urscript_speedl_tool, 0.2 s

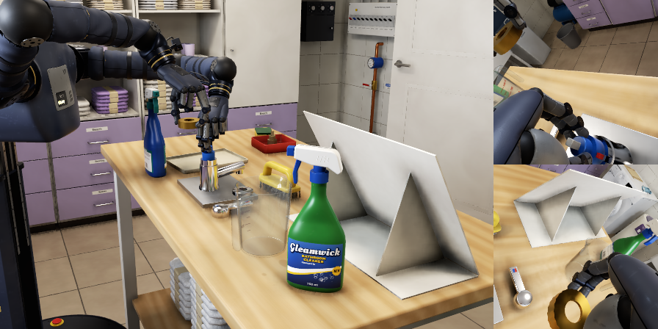R -136 260 1198, 0 100 0, 90 0 -44, 47, tips 14 14 124, 23 76 125, 6 76 126, -10 43 56, -22 42 51. L -106 365 1354, 0 100 0, 25 0 97, 15, tips 16 -31 124, 25 -60 125, 7 -62 125, -10 -43 56, -22 -42 51. Base. Camera 1382, 0 30 96, 100 0 0

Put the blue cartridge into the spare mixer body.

speedl(in_tool([0.000, 0.000, 0.000, 0.00, 0.00, 0.00]), a=5) # right
rq_move(170) # right
set_thumb([0.000, 0.000, 0.000]) # right
set_index([0.000, 0.000, 0.000]) # right
set_middle([0.000, 0.000, 0.000]) # right
set_ring([0.000, 0.000, 0.000]) # right
set_little([0.000, 0.000, 0.000]) # right
speedl(in_tool([0.003, -0.002, 0.036, 0.00, 0.00, 0.00]), a=5) # left
rq_move(255) # left
set_thumb([0.000, 0.000, 0.000]) # left
set_index([0.000, 0.000, 0.000]) # left
set_middle([0.000, 0.000, 0.000]) # left
set_ring([0.000, 0.000, 0.000]) # left
set_little([0.000, 0.000, 0.000]) # left
set_base([0.000, 0.000, 0.00])
